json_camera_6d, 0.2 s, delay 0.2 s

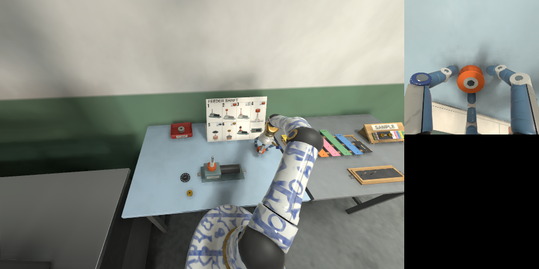R 398 100 920, 0 70 71, -100 -1 1, 64, tips 0 -40 147, 34 20 146, -34 20 146. Base. Camera 743, 0 -70 -71
{"arm": {"position": [0.398, 0.100, 0.920], "rotation": [-0.013, 0.713, -0.701, -1.000, -0.010, 0.008], "gripper": 0.064, "thumb": [0.000, -0.040, 0.147], "index": [0.034, 0.020, 0.146], "middle": [-0.034, 0.020, 0.146]}, "base": [0.000, 0.000, 0.000]}

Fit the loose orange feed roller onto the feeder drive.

{"arm": {"position": [0.398, 0.100, 0.919], "rotation": [-0.013, 0.714, -0.700, -1.000, -0.010, 0.008], "gripper": 0.041, "thumb": [0.000, -0.027, 0.147], "index": [0.024, 0.014, 0.146], "middle": [-0.024, 0.013, 0.146]}, "base": [0.000, 0.000, 0.000]}
